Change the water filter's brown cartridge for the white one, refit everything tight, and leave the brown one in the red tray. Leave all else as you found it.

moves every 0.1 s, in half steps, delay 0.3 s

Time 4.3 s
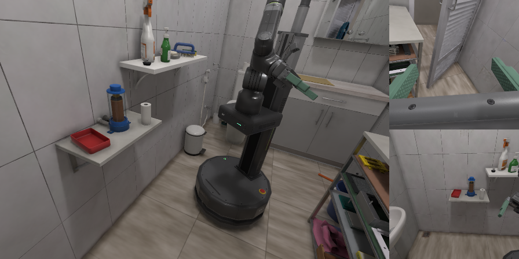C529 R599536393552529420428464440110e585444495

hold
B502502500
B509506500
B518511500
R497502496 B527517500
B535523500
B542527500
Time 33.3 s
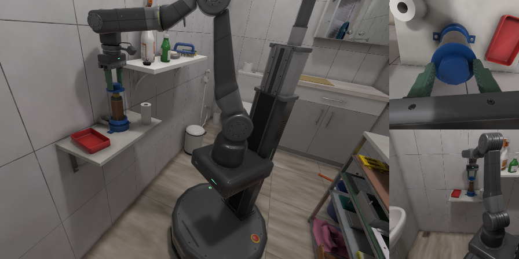C529 R424563435500600500467500405055e511478416

R502498501500612500500
R502498501500614500500
R503500499500614500500
R503500499500614500500
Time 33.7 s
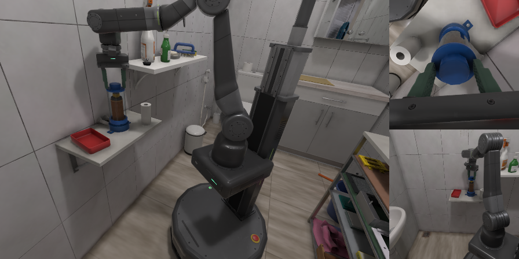C529 R424563435500600500408500461055e511478416

R503498499500614500500
R503498499500610500500
R503498499500600500500
R503498499502584501500
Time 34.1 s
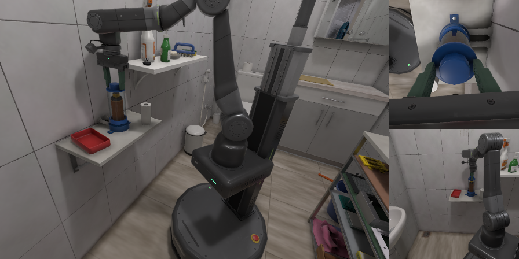C529 R424563435500600500410500543055e511478416

R501498498502550501500
R501498498500518500500
hold
R502500501500500500477
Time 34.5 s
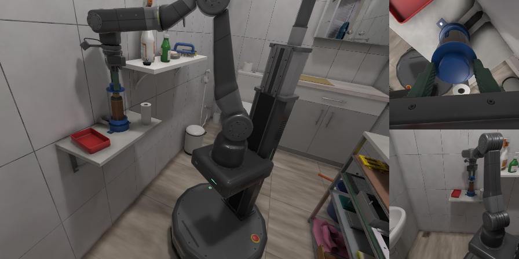C529 R424563435500600500456500590055e511478416

hold
hold
R503498499
hold
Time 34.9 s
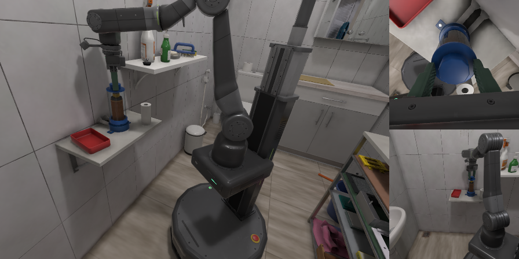C529 R424563435500600500459500591055e511478416

hold
R503498499499466502500
R503498499499430502500
R503498499499406502500
R503498499499394502500
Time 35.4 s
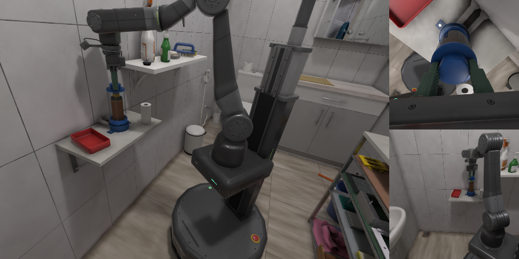C529 R424563435500600500457500590042e511478416

R503498499499388502500
R503498499499386502500
R503498499499386502500
R503498499497386501500
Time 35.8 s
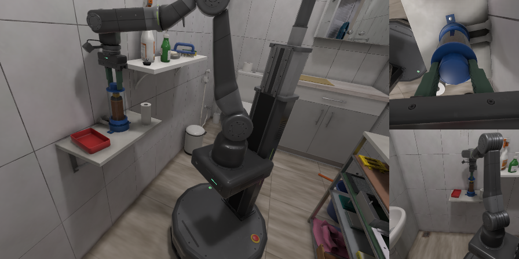C529 R424563435500600500408500540042e511478416

R503498499497386501500
R503498499497388501500
R503498499497388501500
R503498499497386501500
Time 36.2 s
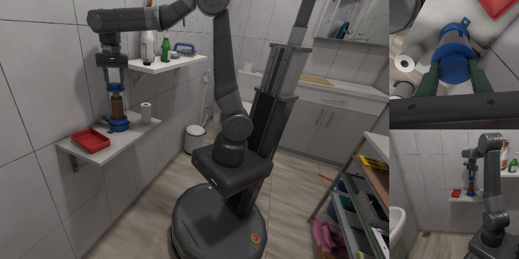C529 R424563435500600501409500458042e511478416

R503498499498386499500
R503498499498386499500
R503498499498388499500
R503498499498388499500
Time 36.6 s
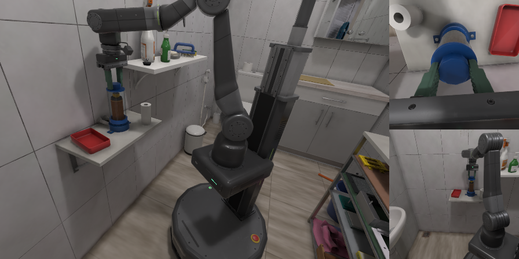C529 R424563435500600501470501404042e511478416

R503498499498386499500
R503498499498386499500
R503498499498386499500
R503498499498386499500
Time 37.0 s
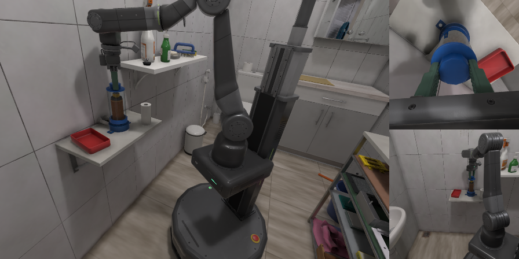C529 R424563435500600501551501414042e511478416

R503496499498388499500
R503496499498390499500
R503494499500398500500
R503492499501416498500
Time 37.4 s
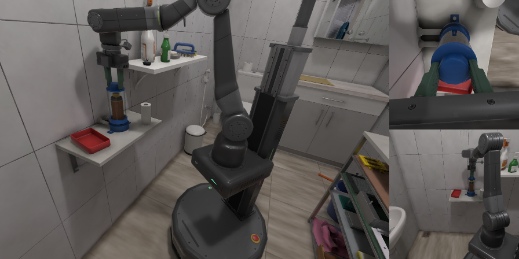C529 R424563435499600500596501471042e511478416

R503494499500450500500
hold
R503496499500498500500
hold
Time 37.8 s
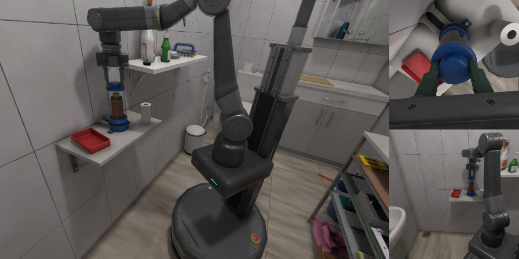C529 R424562435500600500589500546042e511478416

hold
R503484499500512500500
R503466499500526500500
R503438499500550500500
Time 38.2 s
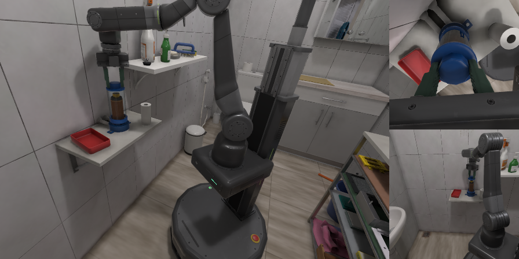C529 R424562435500600500587500549042e511478416

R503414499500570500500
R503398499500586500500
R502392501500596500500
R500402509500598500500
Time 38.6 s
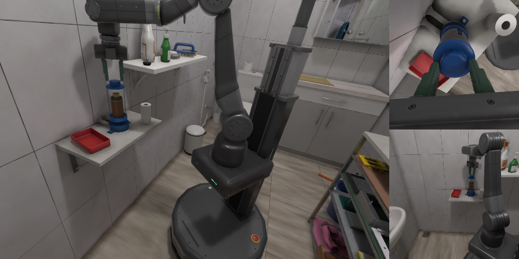C529 R424555435500600500595500531044e513478416

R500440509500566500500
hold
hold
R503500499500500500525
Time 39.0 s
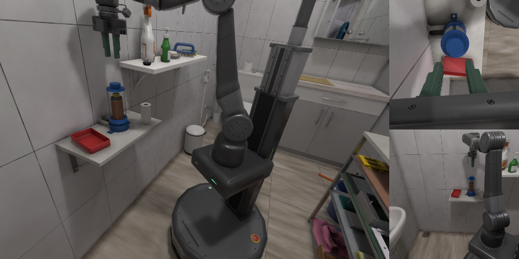C529 R424532436499600500591501458032e515477416

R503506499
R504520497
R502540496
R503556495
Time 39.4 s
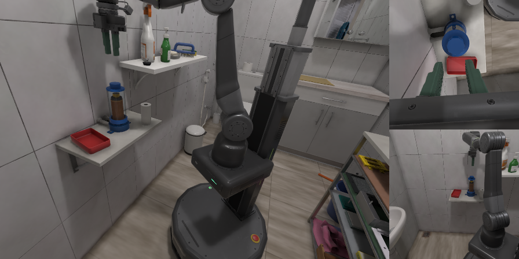C529 R424531436500600500589500454032e514477417

R503570495
R503576495
R503576495
R504570496500500500500
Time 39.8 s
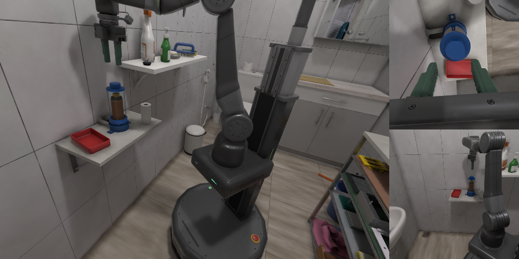C529 R424541436500600500589500454057e515477416

R504556497
R503542499
R503526499
R503514499
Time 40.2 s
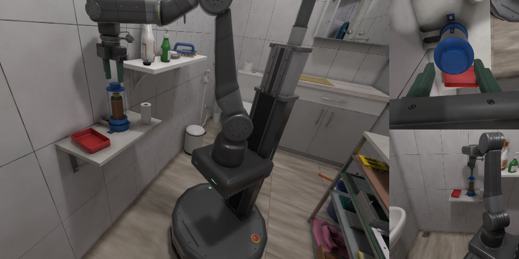C529 R424557435500600500589500454057e513478416

R503506499
hold
hold
R502498501500500500475
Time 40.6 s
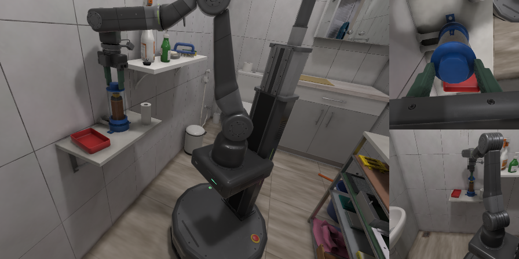C529 R424563435500600500589500454057e511478416

hold
hold
hold
hold
hold
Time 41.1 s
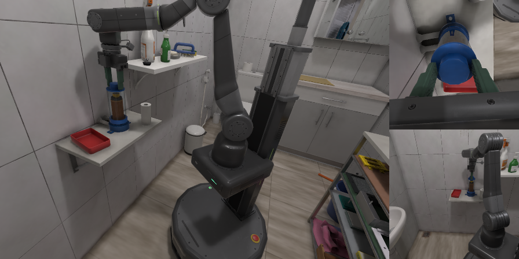C529 R424563435500600500589500454043e511478416

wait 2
R503496499500476500500
R503494499500452500500
R503494499500436500500
R504492500502430501500
R505492503502444501500
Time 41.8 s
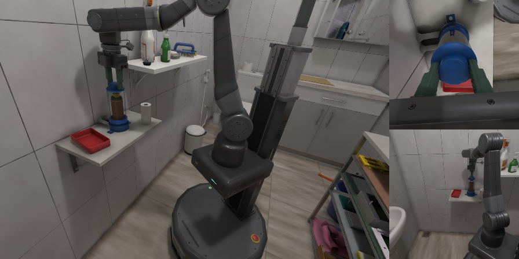C529 R424563435500600500590500457043e511478416

R502492501
hold
hold
R503498499
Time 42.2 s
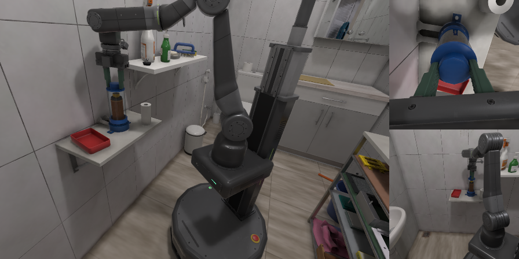C529 R424563435500600500599500488043e511478416

R503502499500500500514
R503502499
hold
hold
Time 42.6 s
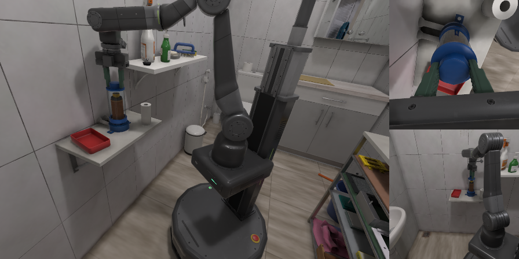C529 R424562435500600500600500496042e512478416

hold
hold
R503498499500524500500
R503498499501548498500
R503498499501558498500
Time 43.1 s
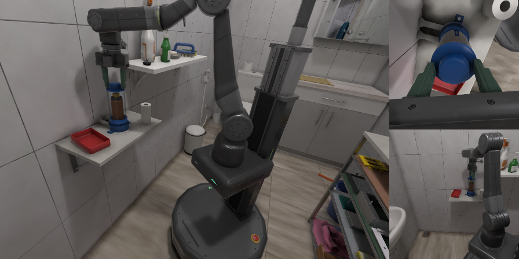C529 R424563435500600500600500496056e511478416

R501500498500556500500
R503500499500534500500
R503498499500512500500
hold
